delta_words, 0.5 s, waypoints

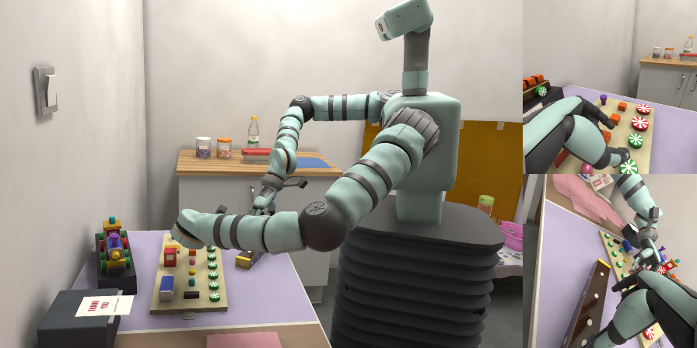R 29 454 1054, 2 100 -4, -64 -2 -77, 60, tips 13 -10 103, 12 88 104, 6 36 62. L -129 463 951, 40 71 58, 81 3 -59, 20, tips 13 -17 104, 13 -62 105, 5 -37 63. Base. Camera 517, 1 27 96, 100 -5 0

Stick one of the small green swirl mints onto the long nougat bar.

R right 3 up 1 away 9 tipaway 3 ccw 17 tipleft 1 open 1t500499499i500500500m500501499 L right 0 open 1t500500500i500499500m500500500 B500500500
